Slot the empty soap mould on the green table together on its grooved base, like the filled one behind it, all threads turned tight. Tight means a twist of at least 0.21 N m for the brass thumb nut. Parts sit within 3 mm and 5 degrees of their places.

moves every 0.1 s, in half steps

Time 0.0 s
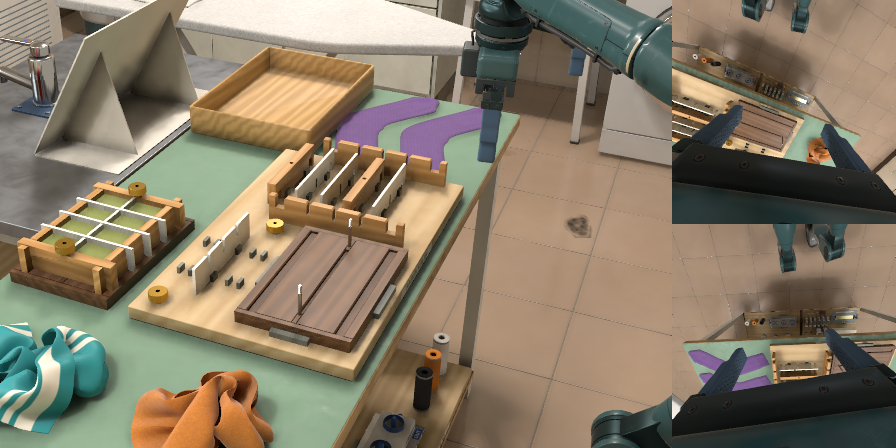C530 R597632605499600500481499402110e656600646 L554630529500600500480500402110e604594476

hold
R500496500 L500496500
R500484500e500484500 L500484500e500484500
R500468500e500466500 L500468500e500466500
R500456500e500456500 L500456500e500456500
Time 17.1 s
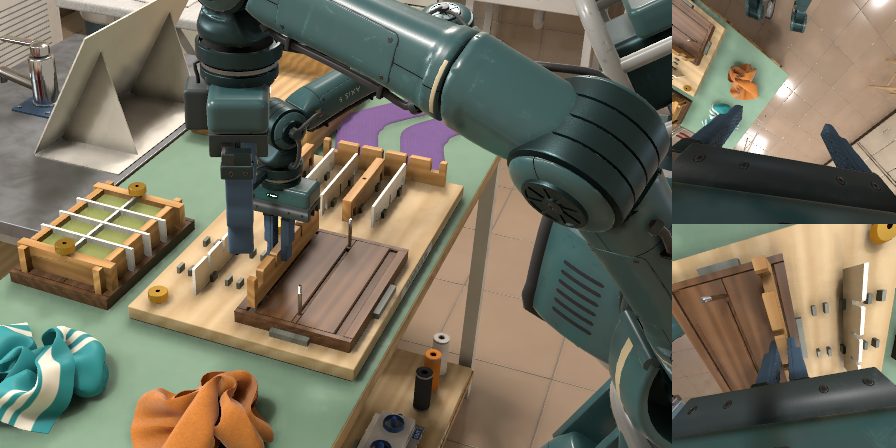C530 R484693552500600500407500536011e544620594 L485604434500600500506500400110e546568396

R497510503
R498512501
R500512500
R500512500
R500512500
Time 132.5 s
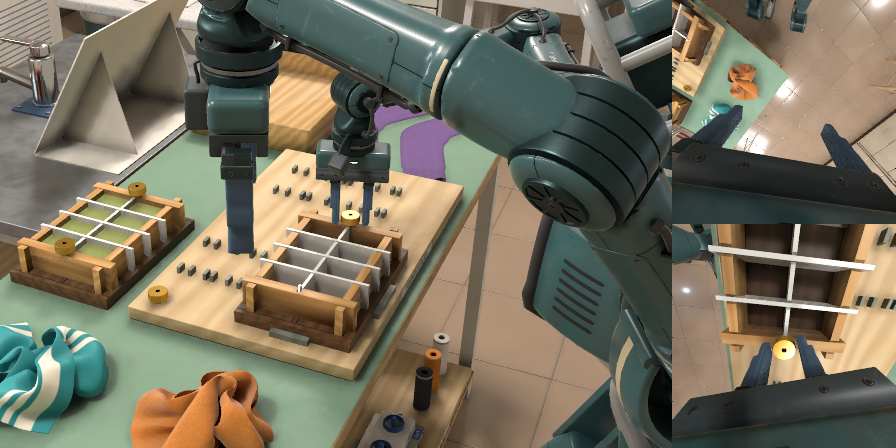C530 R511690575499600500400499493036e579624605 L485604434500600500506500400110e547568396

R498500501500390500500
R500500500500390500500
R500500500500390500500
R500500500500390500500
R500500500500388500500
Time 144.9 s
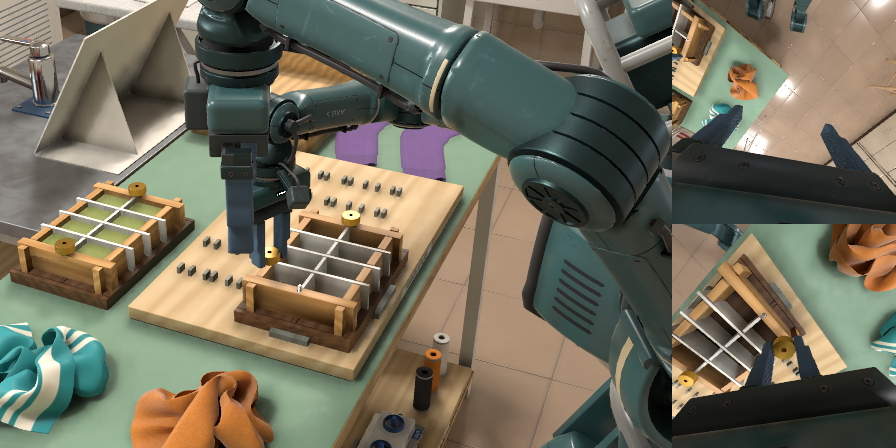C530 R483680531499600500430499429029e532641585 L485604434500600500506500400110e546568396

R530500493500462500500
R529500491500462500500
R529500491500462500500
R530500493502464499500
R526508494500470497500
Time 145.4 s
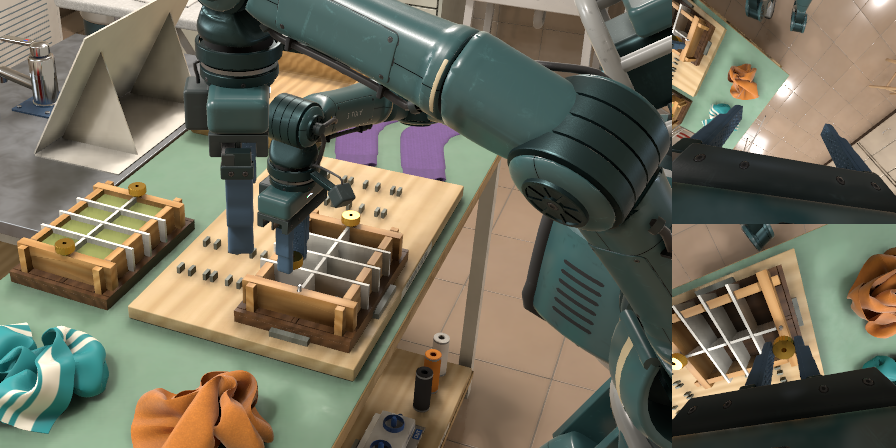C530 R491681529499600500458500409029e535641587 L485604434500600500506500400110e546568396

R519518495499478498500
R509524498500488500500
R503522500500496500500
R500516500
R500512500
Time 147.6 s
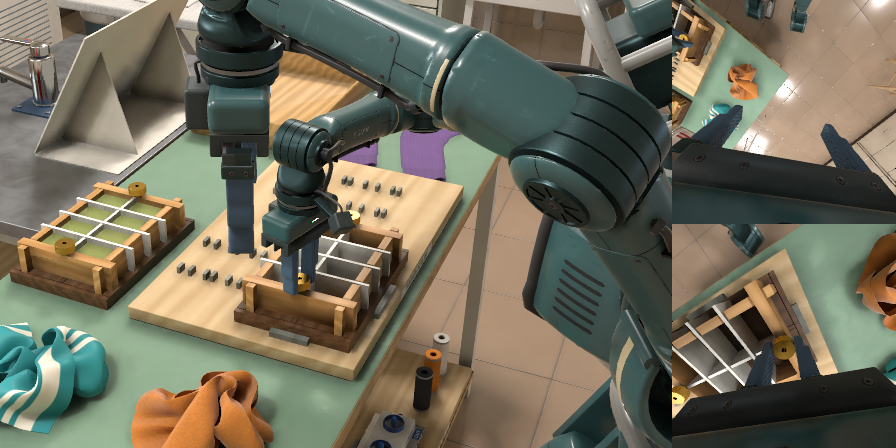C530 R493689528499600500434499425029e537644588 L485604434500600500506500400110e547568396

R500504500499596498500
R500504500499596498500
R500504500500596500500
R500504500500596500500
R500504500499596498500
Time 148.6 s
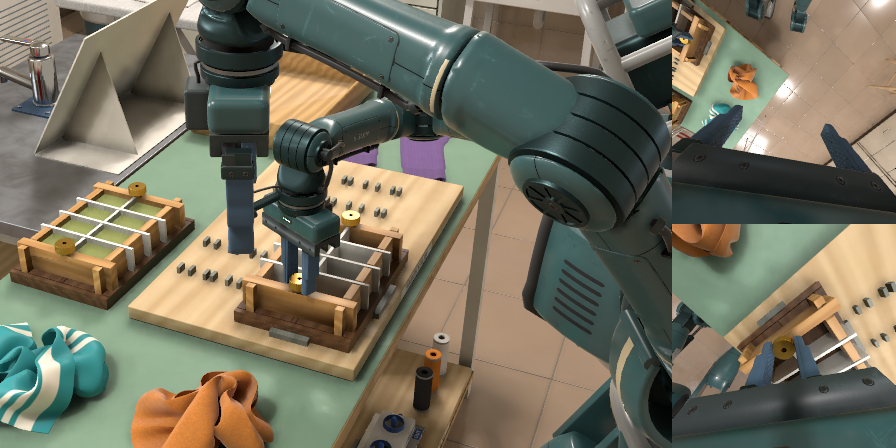C530 R493689528499600500438500579029e538648588 L485604434500600500506500400110e547568396

R500504500500598500500
R500504500500596500500
R500504500499596498500
R500504500499598498500
R500504500500598500500
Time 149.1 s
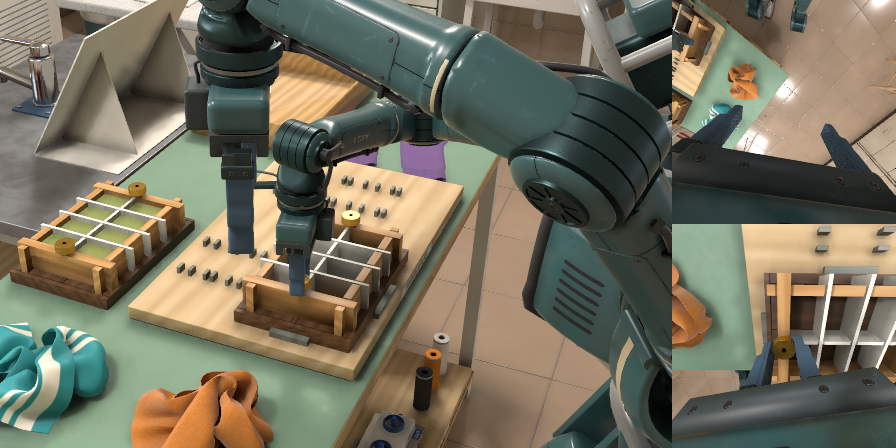C530 R493689528499600500513501599029e538649587 L485604434500600500506500400110e547568396

R500504500500596500500
R500504500500596500500
R500504500499596498500
R500504500497596500500
R500504500500596500500
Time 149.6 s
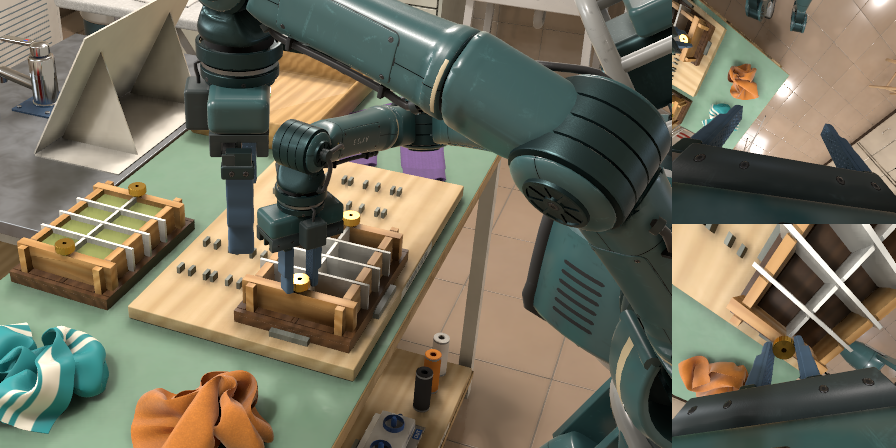C530 R493690528499600499589501545029e538651586 L485604434500600500506500400110e546568396

R499504498500596500500
R499504498500596500500
R499504498499588498500
R500504500497554500500
R500504500500520500500
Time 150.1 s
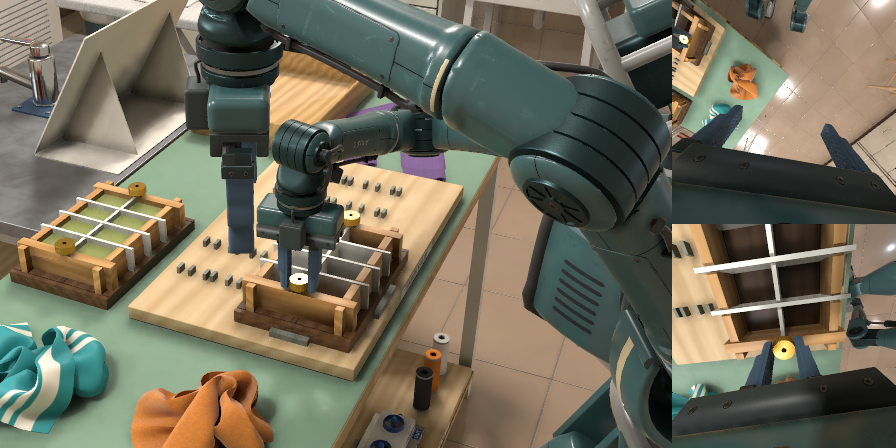C530 R493690528499600499596501472029e538654586 L485604434500600500506500400110e546568396

R500504500500504500500
hold
R500500500
hold
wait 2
R500500500500500500510
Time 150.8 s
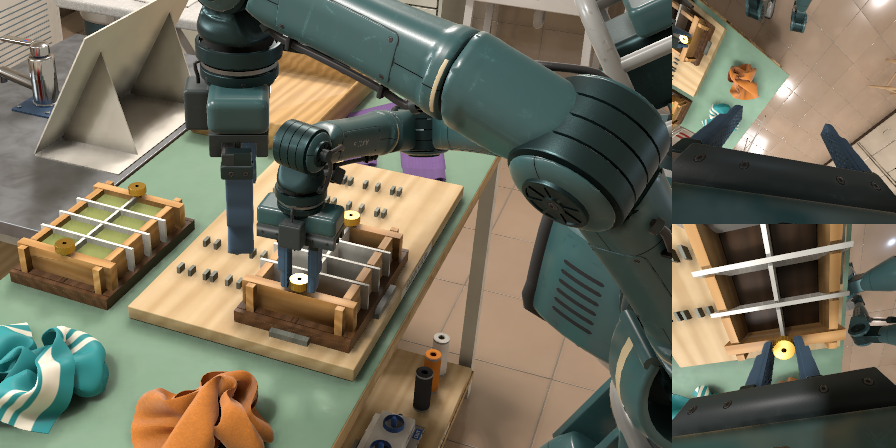C530 R493690528499600500596501470029e538654586 L485604434500600500506500400110e546568396

R500500500500500500507
hold
hold
R500500500500496500500
R500502500500460500500
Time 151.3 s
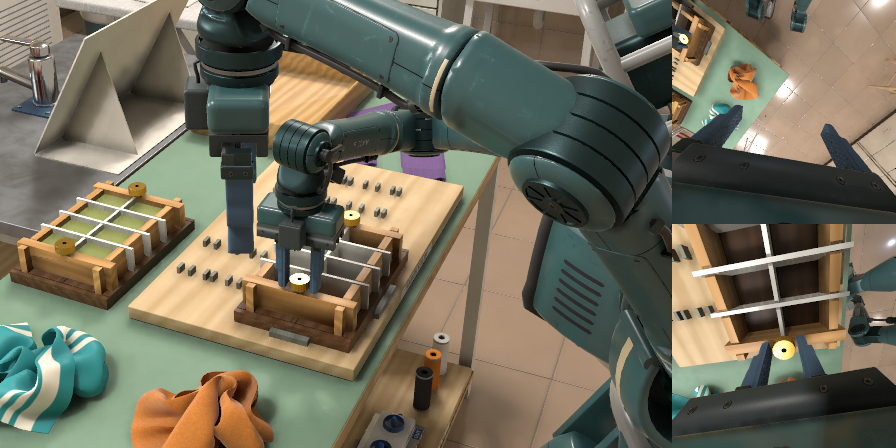C530 R493690528499600500596501471036e538654586 L485604434500600500506500400110e546568396

R500504500500416500500
R500502500501394502500
R500500500501390502500
R500500500500390500500
R500500500500388500500
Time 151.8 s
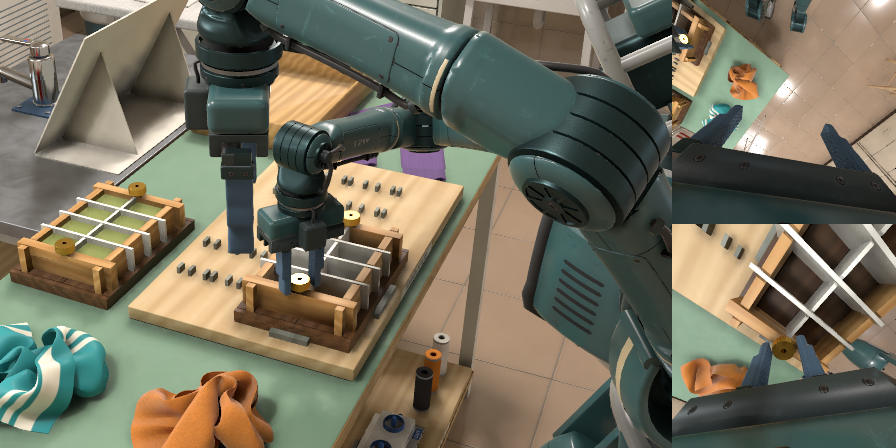C530 R493690528499600499581501558036e538652586 L485604434500600500506500400110e546568396

R500500500501390502500
R500500500501390502500
R500500500500388500500
R500500500500390500500
R500500500501388502500
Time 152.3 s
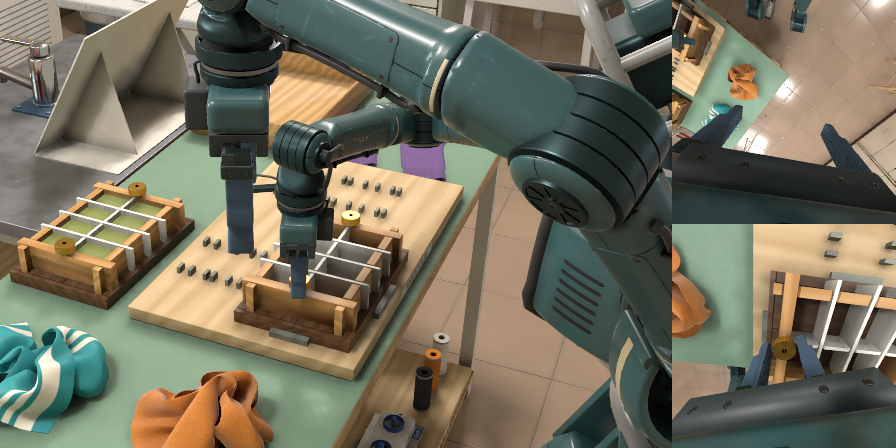C530 R493690528499600499492501600036e538650587 L485604434500600500506500400110e546568396

R500500500501390502500
R500500500500390500500
R500500500500390500500
R500500500500390500500
R500500500501390502500
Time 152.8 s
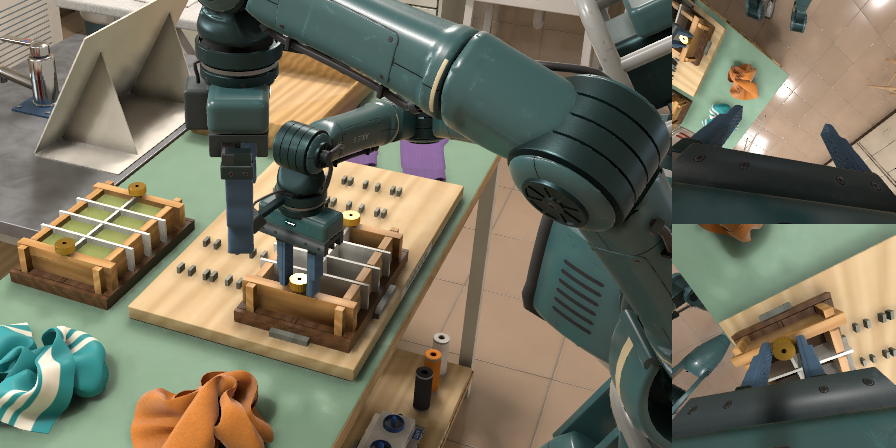C530 R493690528499600499411500545036e538648587 L485604434500600500506500400110e546568396

R500500500501388502500
R500500500500388500500
R500500500500388500500
R500500500500390500500
R500500500500388500500
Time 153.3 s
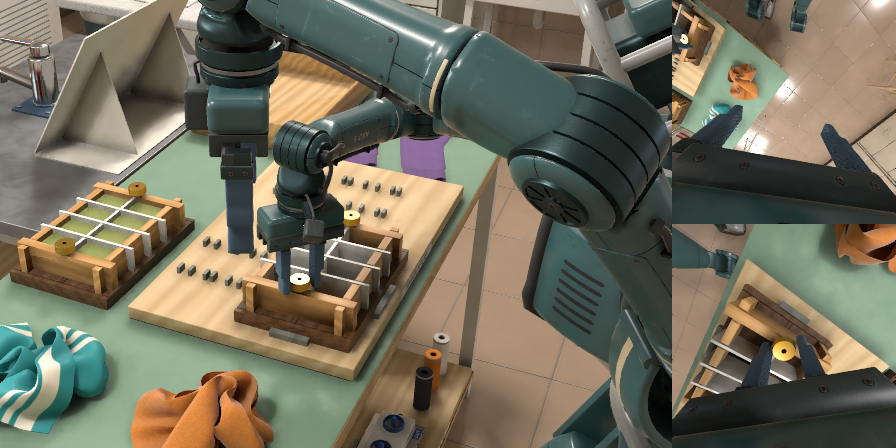C530 R493690528499600499416499446036e538647588 L485604434500600500506500400110e546568396

R500500500501390502500
R500500500501390502500
R500500500501390502500e498488501
R500500500502388499500
R500500500502390499500
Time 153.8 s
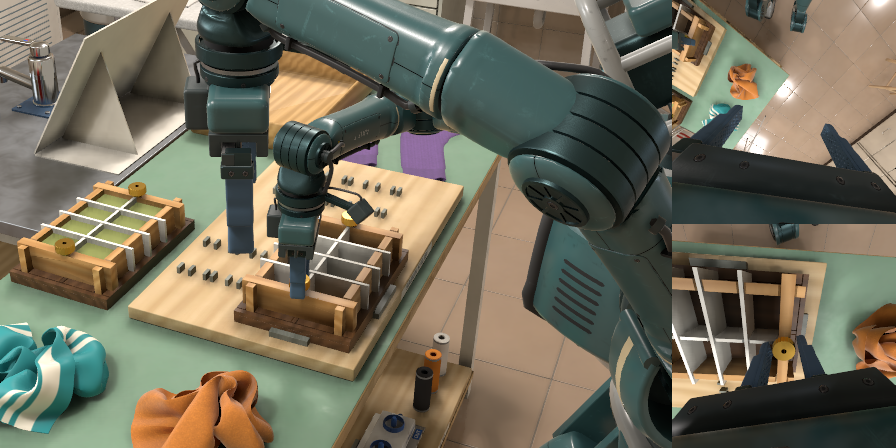C530 R493690528499600500502500400036e538645588 L485604434500600500506500400110e547567396

R500500500500390500500
R500500500500394500500
R500500500500430500500
hold
hold
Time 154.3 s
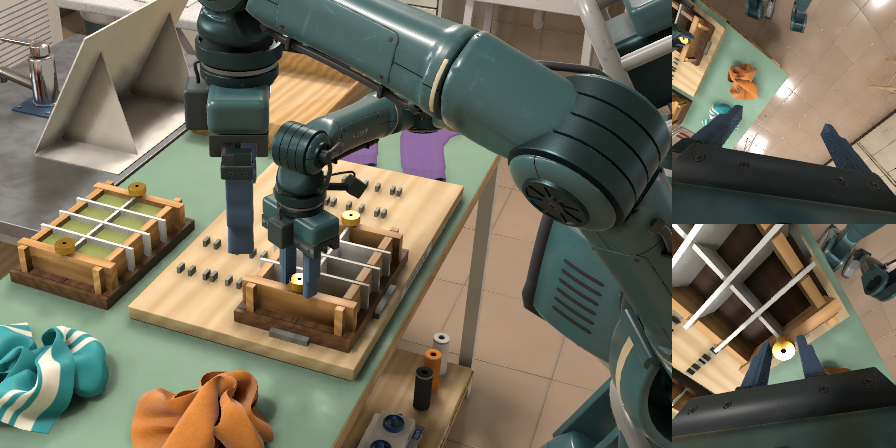C530 R493690528500600499568500427036e537644588 L485604434500600500506500400110e546568396

R500500500501500502464
hold
R500500500500500500500
hold
R500500500500506500500
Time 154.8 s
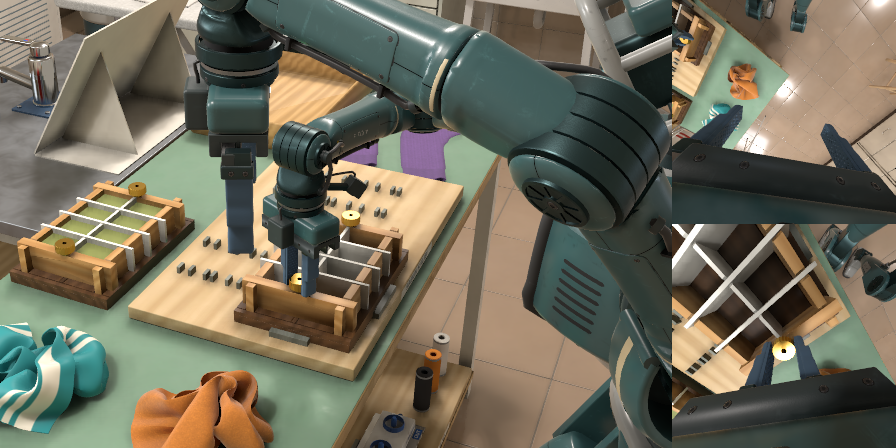C530 R493690528499600500568500427029e537644588 L485604434500600500506500400110e546568396

R500500500500542500500
R500500500499584498500
R500500500499606498500
R502500499498610501500
R502500499498612501500
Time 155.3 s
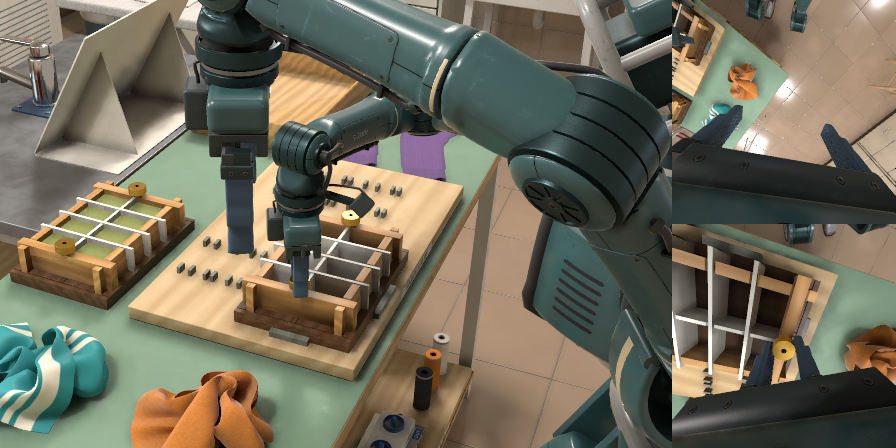C530 R493690528499600500502500400029e537645588 L485604434500600500506500400110e546568396

R502500499499612498500
R502500499499612498500
R502500499497612500500e501498502
R502500499497612500500
R502500499497612500500
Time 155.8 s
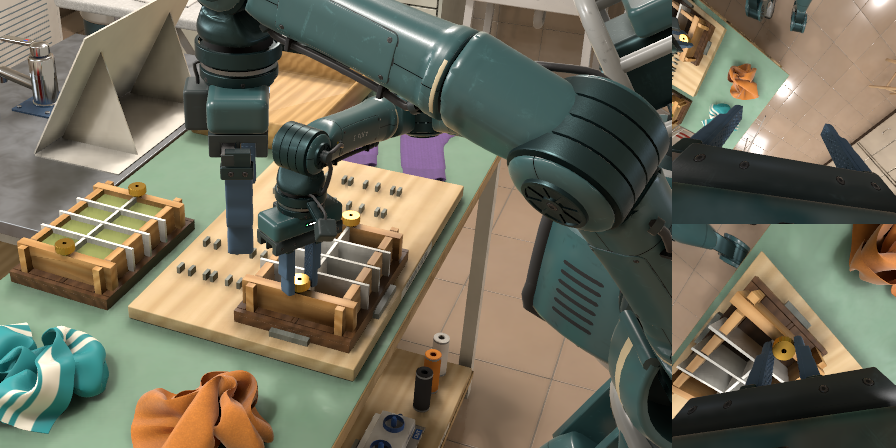C530 R493690528499600500415499447029e538646588 L485604434500600500506500400110e546568396

R502500499500612500500
R502500499500610500500
R500500500500612500500
R500500500500612500500
R499500498498612501500
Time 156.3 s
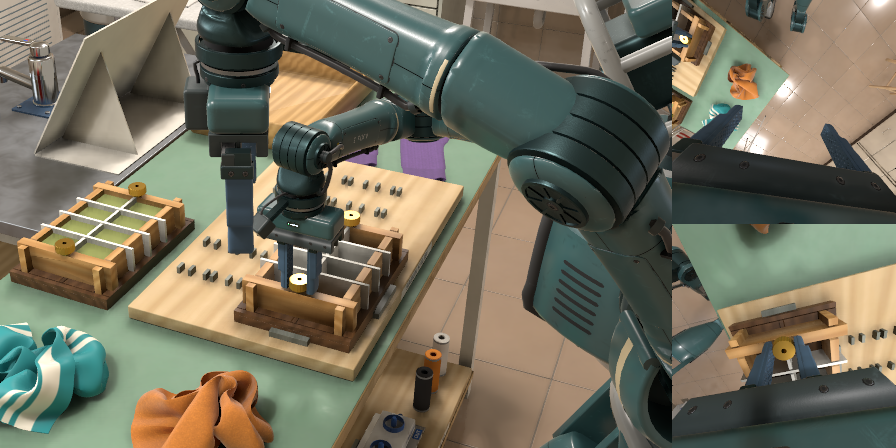C530 R493690528499600500407499537029e538648587 L485604434500600500506500400110e547568396

R499500498498610501500
R499500498497612500500
R500500500497612500500
R500500500500612500500
R500500500499612498500
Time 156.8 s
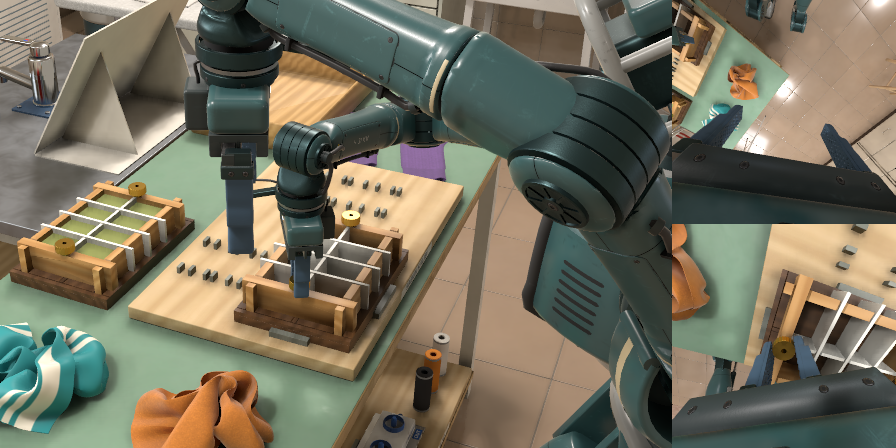C530 R493690528499600500494500600029e538650587 L485604434500600500506500400110e547568396

R500500500497612500500
R500500500500612500500
R500500500500610500500
R500500500498612501500e502502499
R500500500498612501500
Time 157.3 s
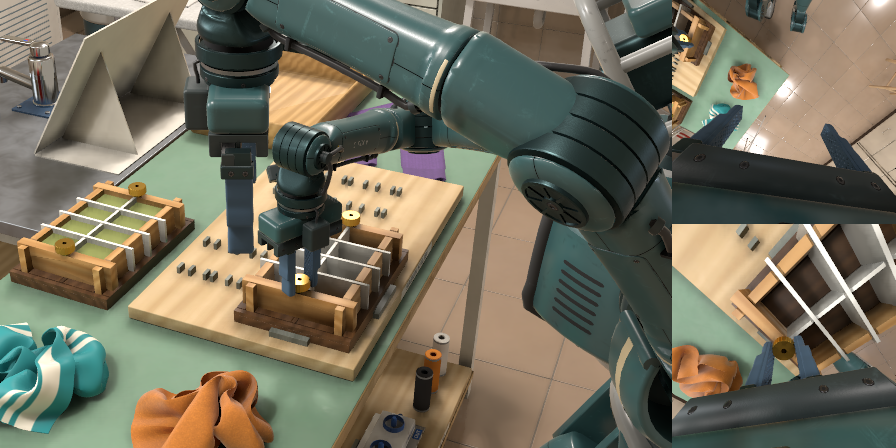C530 R493690528499600500583501556029e538652586 L485604434500600500506500400110e546568396

R500500500498612501500
R500500500498612501500
R500500500498606501500
R500500500500570500500
R500500500500528500500
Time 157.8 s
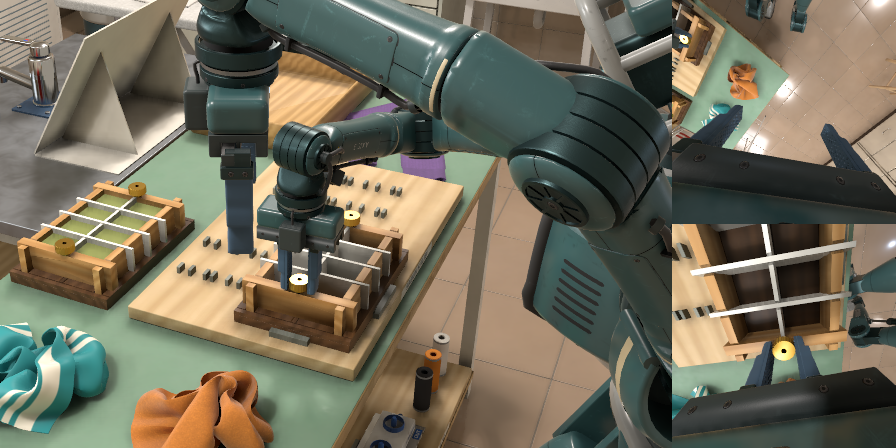C530 R493690528499600500596501471029e538654585 L485604434500600500506500400110e546567396

hold
hold
R500500500500500500510
R500500500500500500507
hold
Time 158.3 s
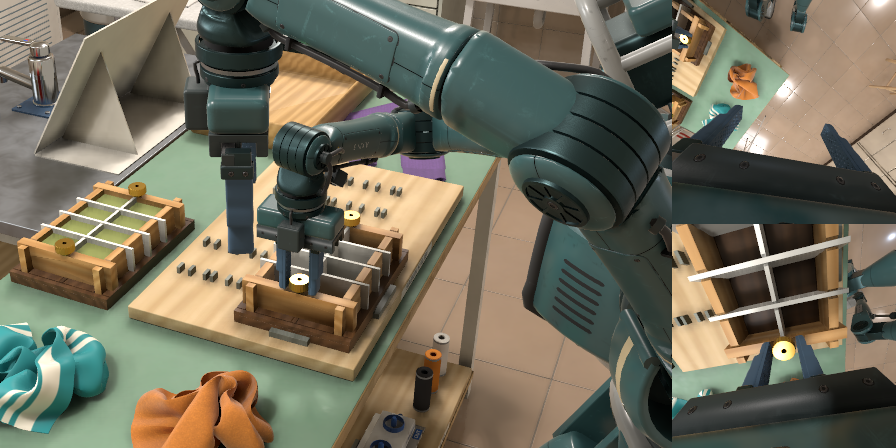C530 R493690528499600500594501466036e538654585 L485604434500600500506500400110e546567396

hold
R500500500500494500500
R500500500500458500500
R500500500500416500500
R500500500500396500500
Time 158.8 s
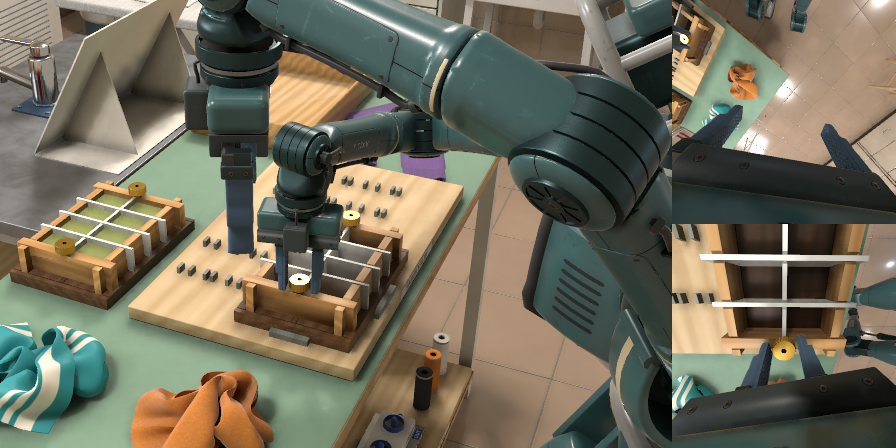C530 R493690528499600500600501496036e538654586 L485604434500600500506500400110e546567396

R500500500500390500500
R500500500500388500500
R500500500501388502500
R500500500501388502500
R500498500500390500500
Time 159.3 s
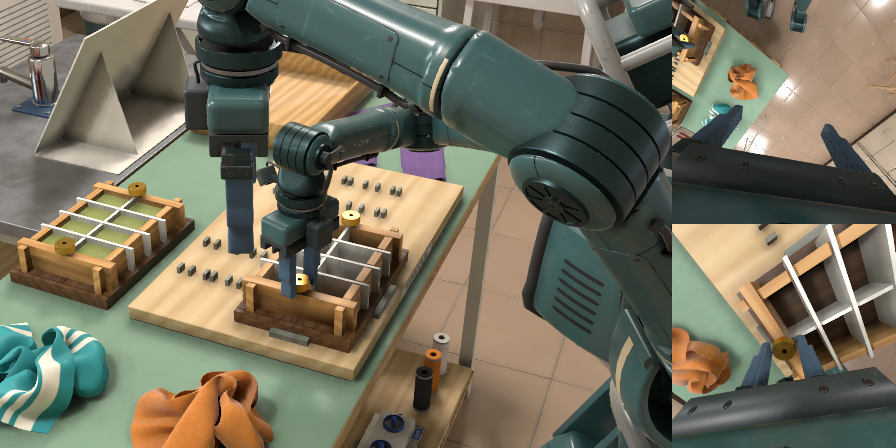C530 R493690528499600500555501584036e538651586 L485604434500600500506500400110e546567396

R500500500500390500500
R500500500500388500500
R500500500500388500500
R500500500501390502500
R500500500501390502500
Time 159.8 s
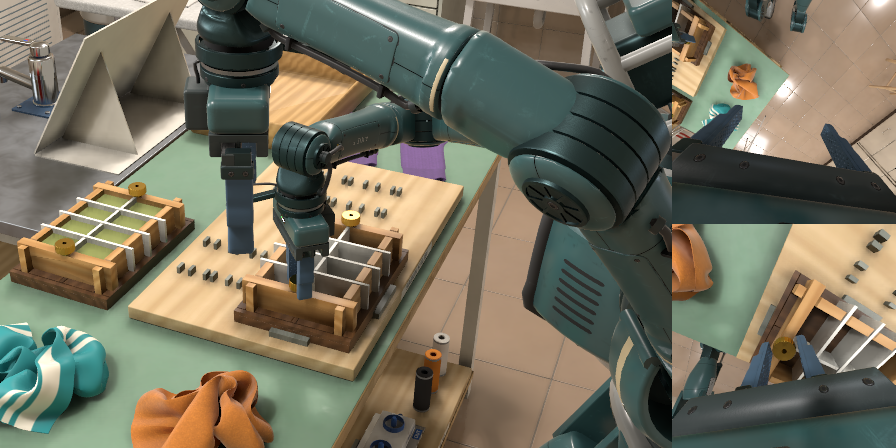C530 R493690528499600500457500590036e538650587 L485604434500600500506500400110e546567396

R500498500500388500500
R500500500500390500500
R500500500500390500500
R500500500500388500500
R500500500500388500500
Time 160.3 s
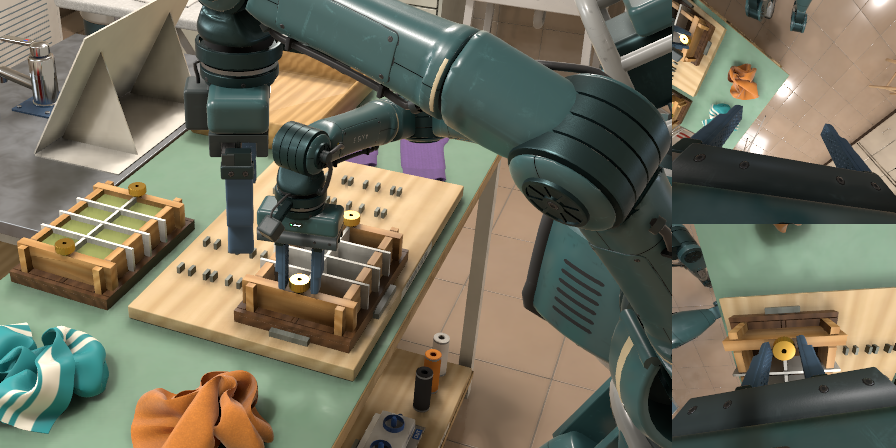C530 R493690528499600500400499510036e538648587 L485604434500600500506500400110e546567396

R500500500501388502500
R500500500501390502500
R500500500500390500500
R500500500500388500500e500488503
R500500500500390500500
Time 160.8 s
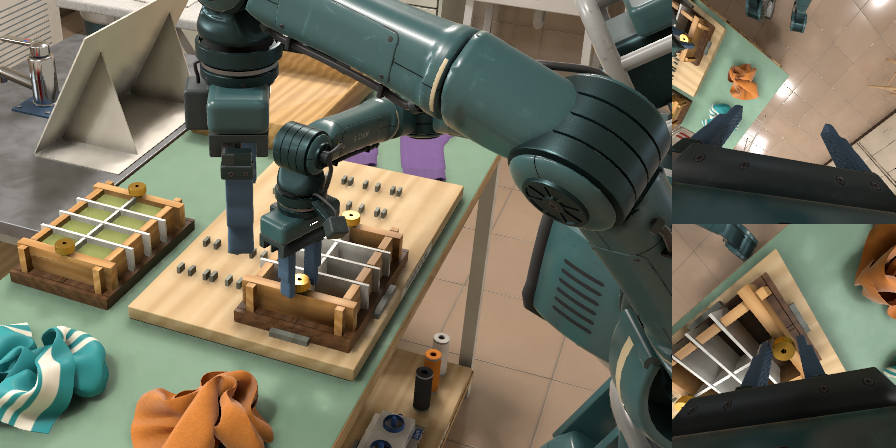C530 R493690528499600499441499419036e538646588 L485604434500600500506500400110e546567396

R500498500500390500500
R500500500501390502500
R500500500501390502500
R500500500501388502500
R500500500502394499500
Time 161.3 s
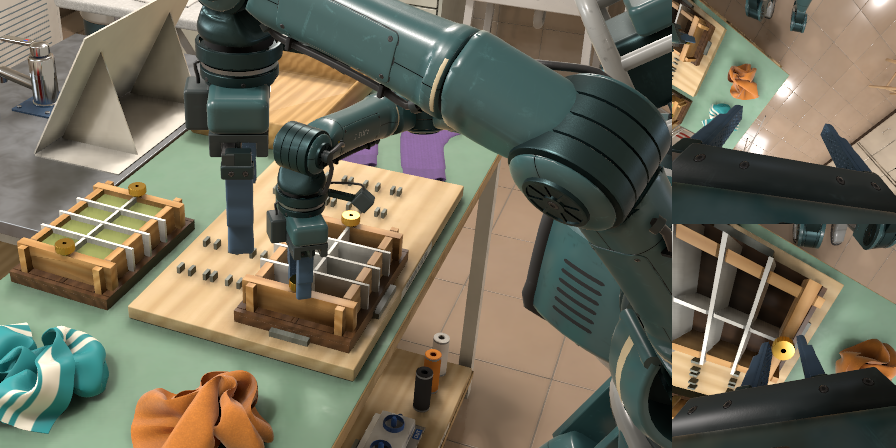C530 R493690528499600499538500408036e538644588 L485604434500600500506500400110e546567396

R500500500502430499500
R500500500500472500500
hold
R500500500500500500464
R500500500
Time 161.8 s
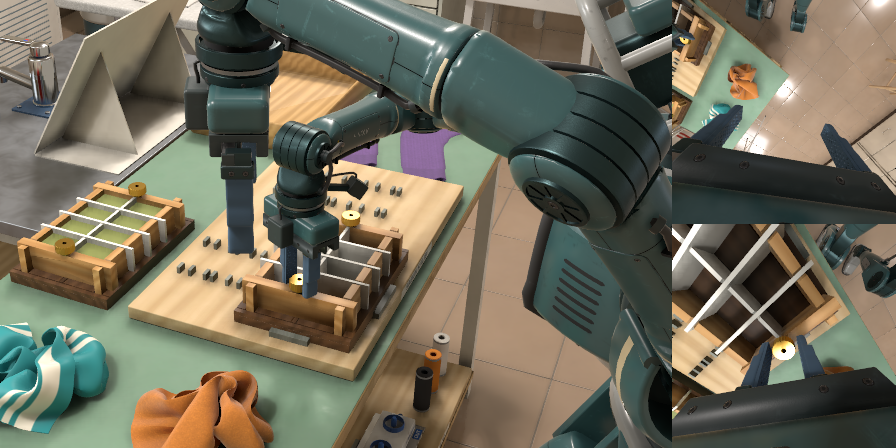C530 R493690528499600500565500424036e537644588 L485604434500600500506500400110e546567396

hold
hold
R500500500500506500500
R500500500500542500500
R500500500500584500500
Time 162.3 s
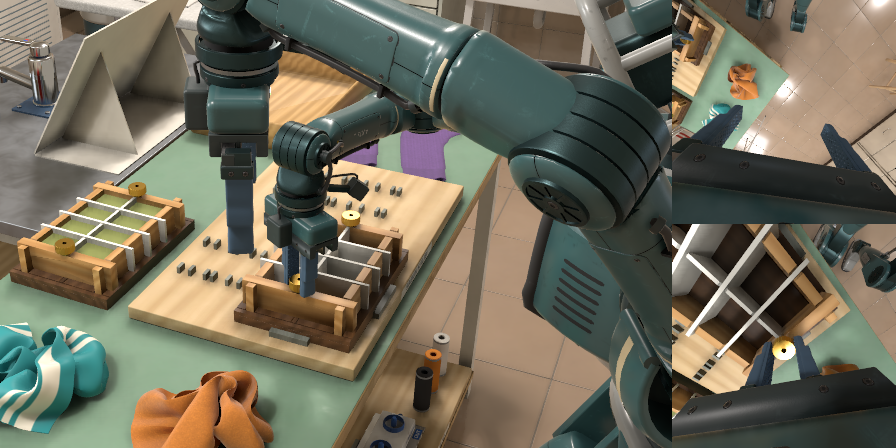C530 R493690528499600500555500417029e537644588 L485604434500600500506500400110e546567396

R500500500500606500500
R502500499500610500500
R502500499499610498500
R502500499497610500500
R502500499500610500500e501500502
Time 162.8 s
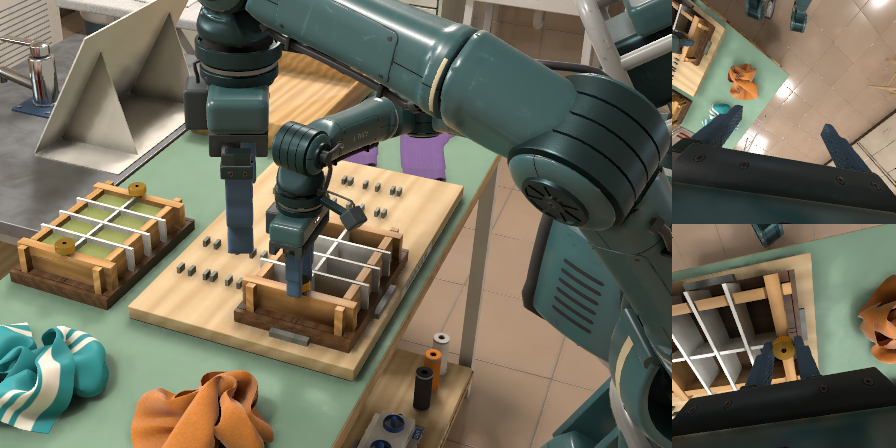C530 R493690528499600500459500409029e538646588 L485604434500600500506500400110e546567396

R502500499499610498500
R502500499497612500500
R502500499498612501500
R502500499498610501500
R500500497498610501500
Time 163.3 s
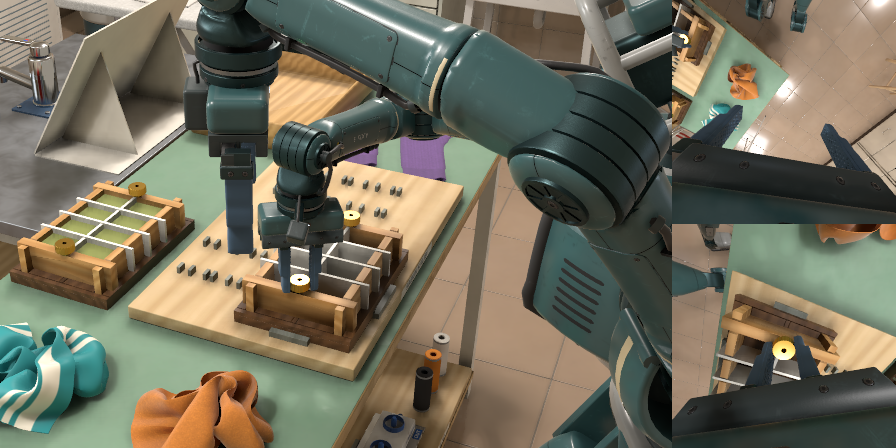C530 R493690528499600500401499488028e538647588 L485604434500600500506500400110e547567396

R500500497498612501500
R499500498498610501500
R499500498498610501500
R499500498497612500500e501500502
R499500498497610500500
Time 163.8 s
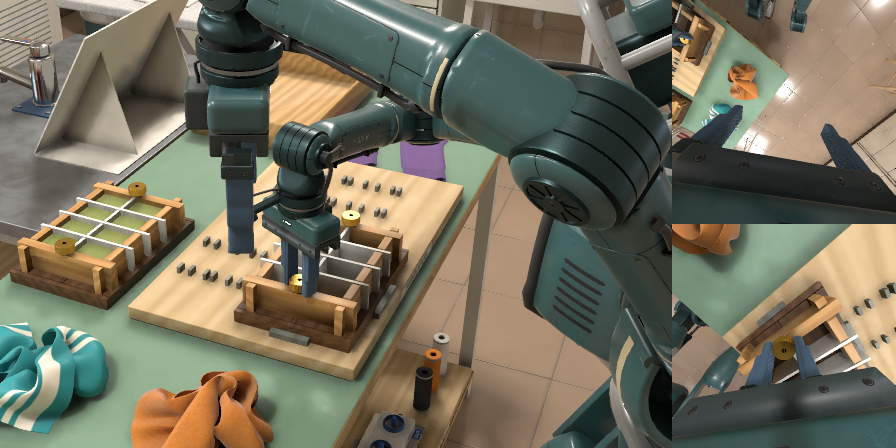C530 R493690528499600500438500579029e538649587 L485604434500600500506500400110e547567396

R499500498498610501500
R499500498500612500500
R499500498497612500500
R499500498497612500500
R500500500497610500500
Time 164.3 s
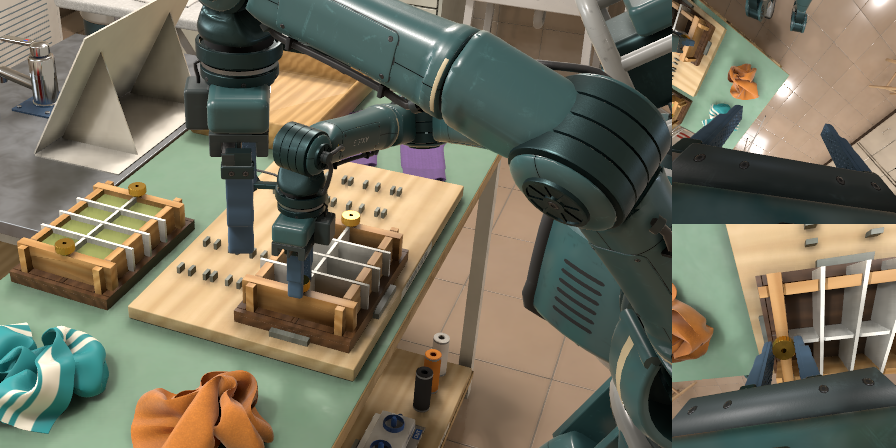C530 R493690528499600500536500593028e538651587 L485604434500600500506500400110e547567396

R500500500498610501500
R500500500500610500500
R500500500500610500500
R500500500498610501500
R500500500497610500500
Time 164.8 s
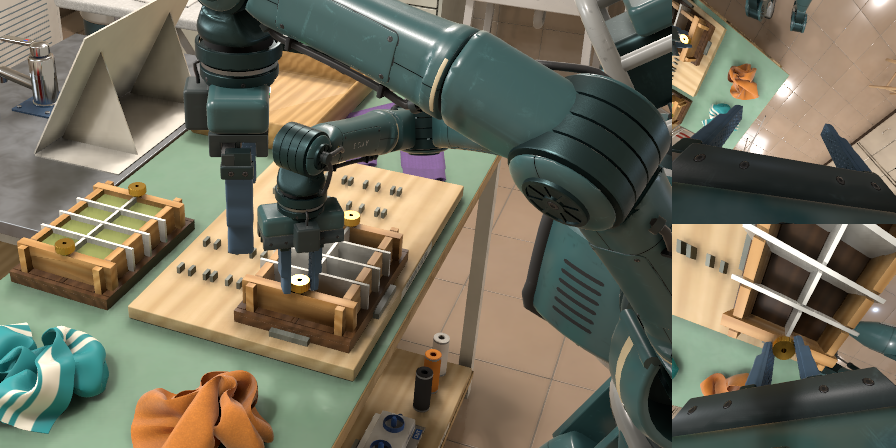C530 R493690528499600500598501518028e538653586 L485604434500600500506500400110e547567396

R500500500497606500500
R500500500500572500500
hold
hold
R500500500500500500500
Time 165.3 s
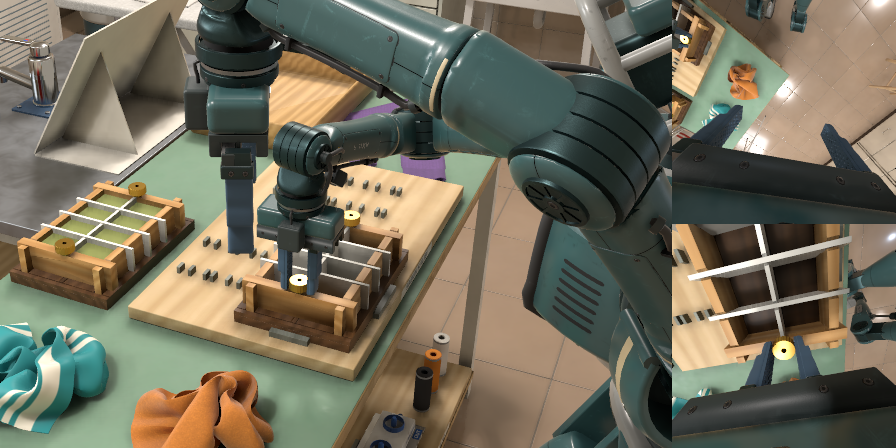C530 R493690528499600500594501467028e538655585 L485604434500600500506500400110e546567396

R500500500500500500510
R500500500500500500507
hold
hold
R500500500500496500500
R500500500500458500500
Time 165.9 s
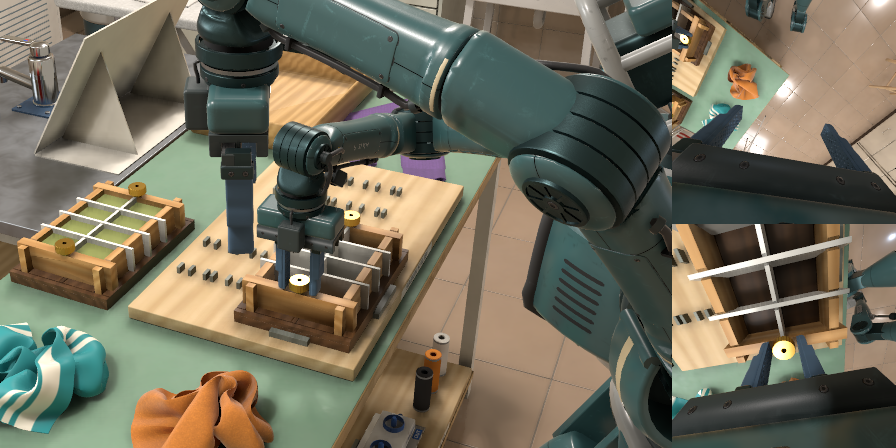C530 R493690528499600500595501468035e538655585 L485604434500600500506500400110e547567396

R500500500500416500500
R500500500500396500500
R500500500501390502500
R500500500501388502500
R500498500500388500500
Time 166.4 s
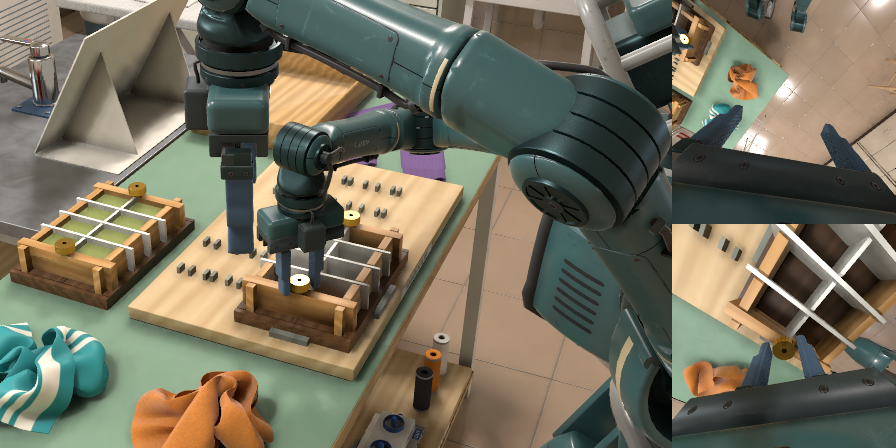C530 R493690528499600500583501555035e538652586 L485604434500600500506500400110e547567396

R500500500500390500500
R500500500501388502500
R500500500501390502500
R500500500500390500500
R500500500500390500500
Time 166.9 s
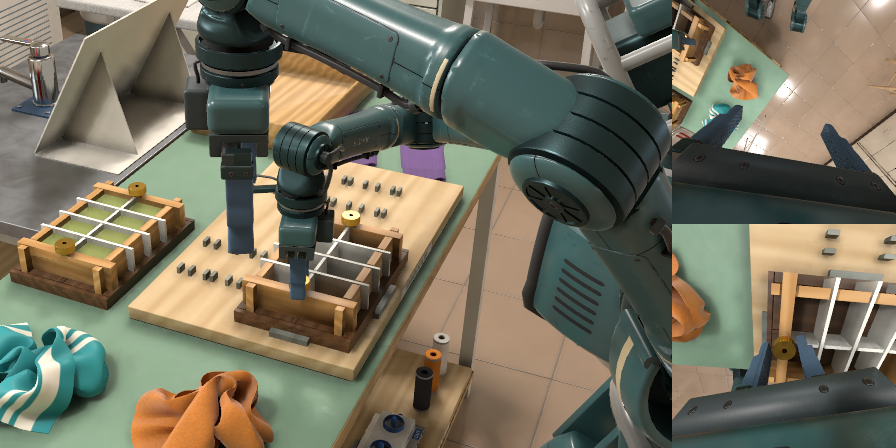C530 R493690528499600500496500600035e538650587 L485604434500600500506500400110e547567396

R500498500501390502500
R500500500501388502500e498486504
R500500500500390500500
R500500500500390500500
R500500500500390500500
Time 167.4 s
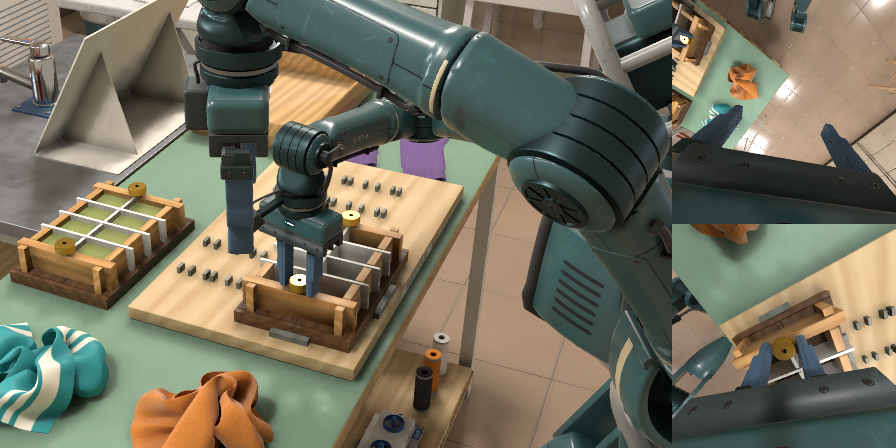C530 R493690528499600500413499549035e538648588 L485604434500600500506500400110e546568396

R500500500500388500500
R500498500500390500500
R500500500501390502500
R500500500501390502500
R500500500500390500500
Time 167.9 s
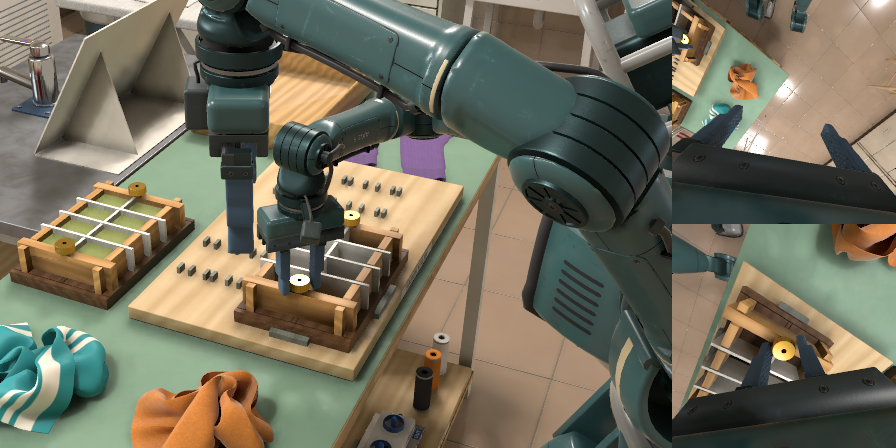C530 R493690528499600500413499450035e538647588 L485604434500600500506500400110e546568396

R500500500500388500500
R500500500501388502500
R500500500501388502500
R500500500500390500500
R500500500502390499500
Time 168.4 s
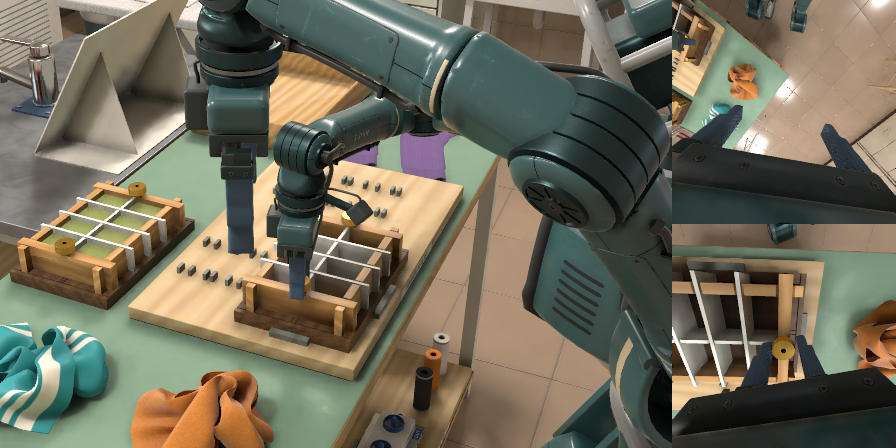C530 R493690528499600499499499400035e538645588 L485604434500600500506500400110e546568396

R500498500501390502500
R500498500501394502500
R501500502500432500500
R500502500500474500500
hold
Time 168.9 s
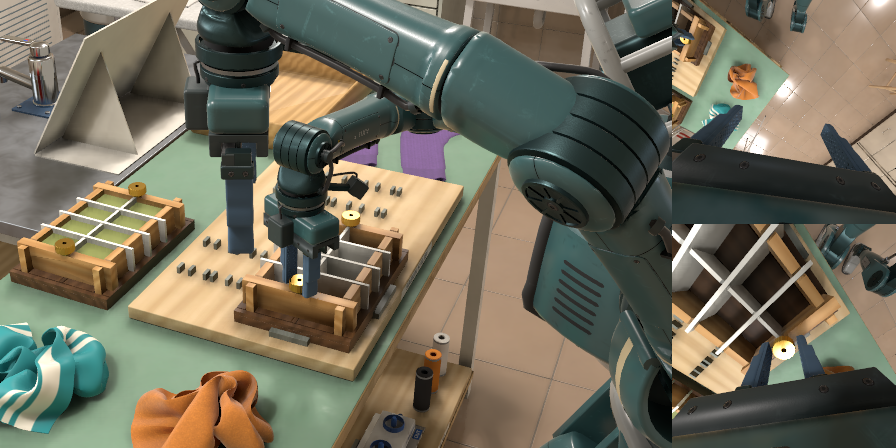C530 R493690528499600499565500424035e538645588 L485604434500600500506500400110e546568396

R500500500500500500465
hold
hold
hold
R500500500500504500500
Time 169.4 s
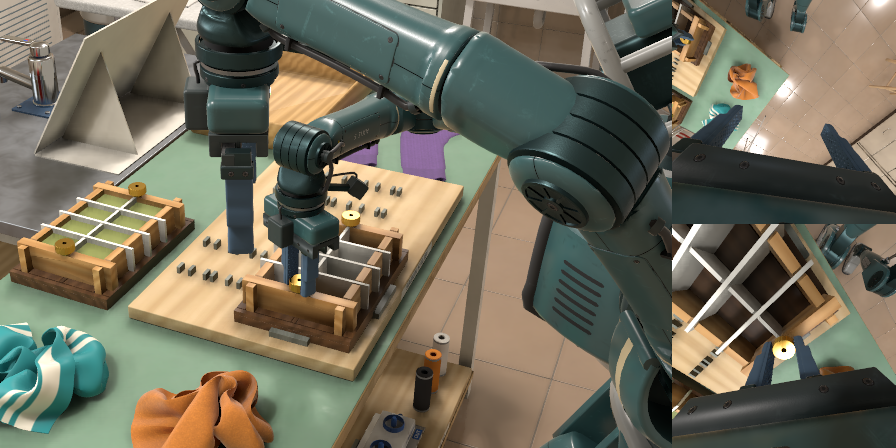C530 R493690528499600499565500424029e538645588 L485604434500600500506500400110e546568396

R500500500500542500500
R500500500499584498500e499498498
R500500500499606498500
R500500500499610498500
R500500500499612498500
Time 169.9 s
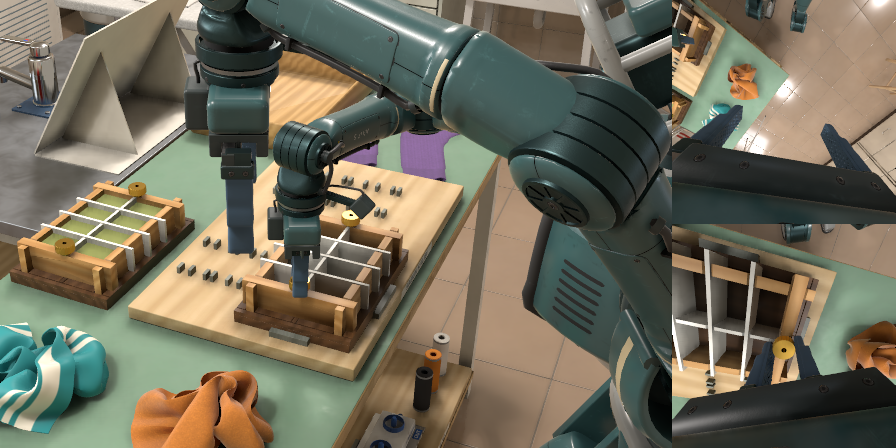C530 R493690528499600500499500400028e538645588 L485604434500600500506500400110e547568396

R500500500499610498500
R500500500499610498500
R500500500497610500500
R500500500498612501500
R500500500500612500500
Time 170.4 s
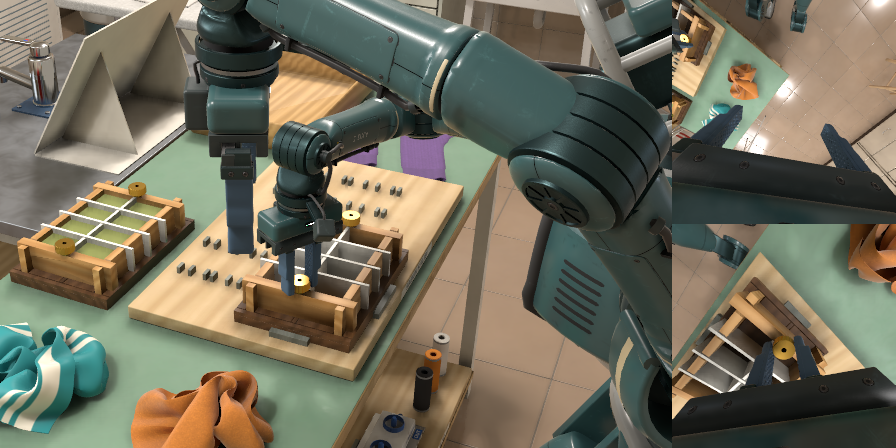C530 R493690528499600500414499449028e538647588 L485604434500600500506500400110e547568396

R500500500500612500500
R500500500498610501500e501498502
R500500500498610501500
R500500500500610500500
R500500500500612500500
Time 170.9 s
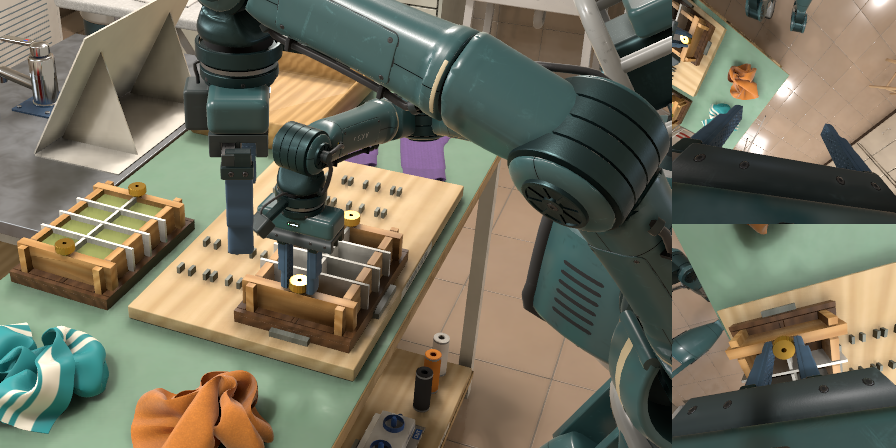C530 R493690528499600500408499538028e538648588 L485604434500600500506500400110e546568396

R499500498498612501500
R500500500497610500500
R500500500497610500500
R500500500499610498500
R500500500499610498500
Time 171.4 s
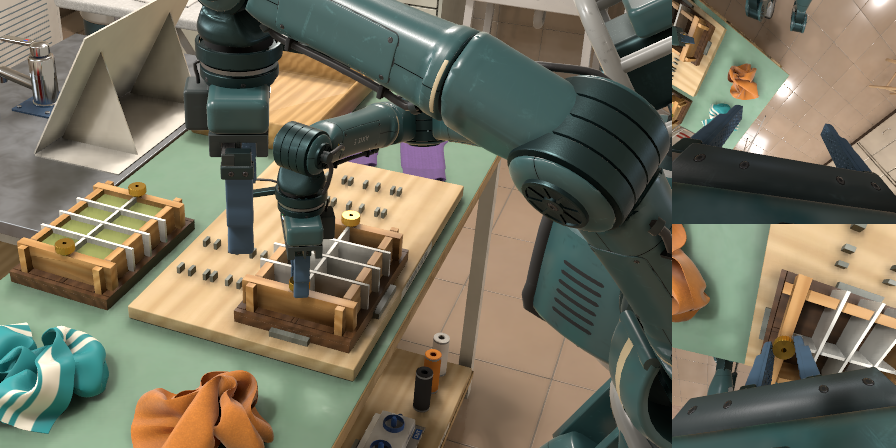C530 R493690528499600500495500600028e538650587 L485604434500600500506500400110e547568396

R500500500499612498500
R500500500500612500500
R500500500498612501500
R500500500498612501500
R500500500497612500500
